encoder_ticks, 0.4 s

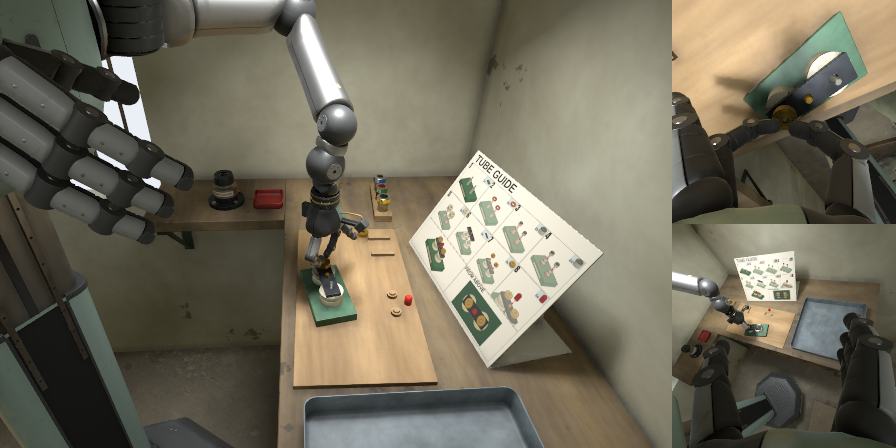R joints 95 58 -55 137 -64 11 -138, 440 -47 572, 35 71 -61, 82 -55 -17, 126, tips 0 -75 145, 23 74 147, 0 74 147, -23 74 147. L joints 83 81 -121 118 -55 -17 -148, 327 419 94, 0 -1 -100, 1 -100 1, 8, tips 0 14 129, 23 -101 130, 0 -12 131, -23 -101 130. Torso joints 924. Base. Camera 707 -227 695, -40 73 -56, 87 49 3
3132,2703,1427,3606,1316,2177,475,126,0,-75,145,23,74,147,0,74,147,-23,74,147,2992,2973,670,3385,1420,1850,360,8,0,14,129,23,-101,130,0,-12,131,-23,-101,130,924,0,0,2048

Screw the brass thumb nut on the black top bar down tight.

3132,2704,1427,3607,1316,2177,475,126,0,-75,145,23,74,147,0,74,147,-23,74,147,2947,2980,720,3389,1413,1844,899,37,0,30,130,23,-103,129,0,-27,131,-23,-102,130,924,0,0,2048
